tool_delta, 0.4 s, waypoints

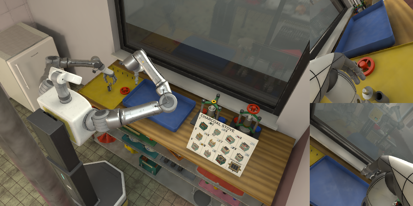R -103 1152 1289, 0 100 0, 57 0 82, 104, tips 9 -10 133, 25 112 135, 6 113 135, -11 113 131. L -410 1531 1655, -4 100 -2, -99 -4 11, 45, tips 14 -21 134, 25 -82 135, 6 -81 135, -11 -43 71. Base. Camera 2407, -1 74 67, 100 1 0

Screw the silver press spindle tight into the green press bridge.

R499500500500500500500t500500500m500500500r500500500 L499500522500499501489t501494500i500505500m500505500r500500500 B500500500
